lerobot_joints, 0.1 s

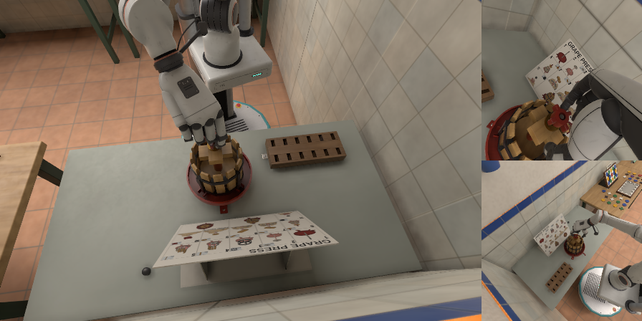R joints 38 -1 119 27 54 -91, 509 -205 293, 0 0 -100, 97 24 0, 45, tips 22 21 175, 21 112 176, 9 62 105, -14 57 94, -30 56 84. Torso joints 501. Base. Camera 883 -268 806, -44 19 -88, 39 92 0
{"j1.pos": 38.4, "j2.pos": -1.2, "j3.pos": 118.5, "j4.pos": 27.1, "j5.pos": 53.7, "j6.pos": -91.3, "grip.pos": 33, "thumb_x.pos": 21.7, "thumb_y.pos": 20.9, "thumb_z.pos": 174.9, "index_x.pos": 21.5, "index_y.pos": 112.2, "index_z.pos": 176.2, "middle_x.pos": 9.2, "middle_y.pos": 62.2, "middle_z.pos": 105.1, "ring_x.pos": -13.7, "ring_y.pos": 57.3, "ring_z.pos": 94.1, "little_x.pos": -29.9, "little_y.pos": 55.8, "little_z.pos": 84.3, "t1.pos": 501.3, "forward.pos": 0.0, "left.pos": 0.0, "turn_left.pos": 0.0}

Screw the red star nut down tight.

{"j1.pos": 39.0, "j2.pos": -0.7, "j3.pos": 118.0, "j4.pos": 27.1, "j5.pos": 53.6, "j6.pos": -91.1, "grip.pos": 33, "thumb_x.pos": 21.5, "thumb_y.pos": 20.2, "thumb_z.pos": 175.4, "index_x.pos": 21.4, "index_y.pos": 112.9, "index_z.pos": 176.2, "middle_x.pos": 9.2, "middle_y.pos": 62.3, "middle_z.pos": 104.5, "ring_x.pos": -13.7, "ring_y.pos": 57.3, "ring_z.pos": 94.1, "little_x.pos": -30.0, "little_y.pos": 56.0, "little_z.pos": 84.0, "t1.pos": 501.3, "forward.pos": -0.2, "left.pos": -0.1, "turn_left.pos": 0.0}
